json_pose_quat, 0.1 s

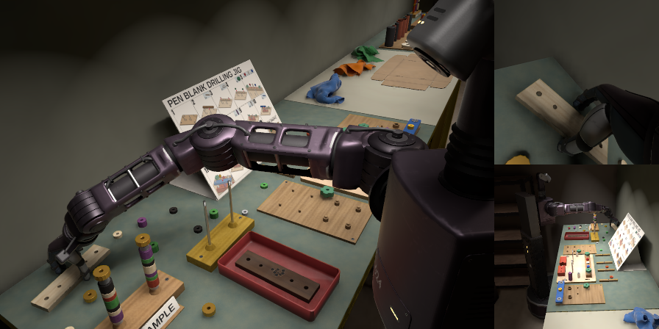R 681 -251 5, 0 0 -100, 90 -43 0, 59, tips 12 3 105, 20 75 105, 6 75 105, -8 34 55, -17 32 50. Base. Camera 305 341 588, -1 -86 -51, -100 4 -5
{"arm": {"position": [0.681, -0.251, 0.005], "rotation": [0.001, 0.845, 0.535, 0.000], "gripper": 0.059, "thumb": [0.012, 0.003, 0.105], "index": [0.020, 0.075, 0.105], "middle": [0.006, 0.075, 0.105], "ring": [-0.008, 0.034, 0.055], "little": [-0.017, 0.032, 0.050]}, "base": [0.000, 0.000, 0.000]}

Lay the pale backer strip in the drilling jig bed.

{"arm": {"position": [0.681, -0.251, 0.001], "thumb": [0.013, 0.003, 0.105], "little": [-0.018, 0.032, 0.050]}}
